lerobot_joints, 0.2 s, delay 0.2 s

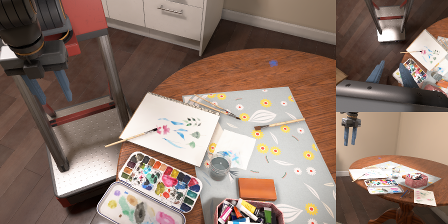R joints 3 0 115 1 69 9, 473 -18 328, -7 1 -100, 22 98 0, 54. Torso joints 588. Camera 1039 70 897, -57 22 -79, 38 93 -1
{"j1.pos": 2.8, "j2.pos": -0.3, "j3.pos": 115.0, "j4.pos": 0.6, "j5.pos": 69.5, "j6.pos": 9.5, "grip.pos": 42, "t1.pos": 587.8}

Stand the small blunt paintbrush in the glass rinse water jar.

{"j1.pos": 2.0, "j2.pos": 4.3, "j3.pos": 117.0, "j4.pos": 5.0, "j5.pos": 67.2, "j6.pos": 24.0, "grip.pos": 42, "t1.pos": 587.8}
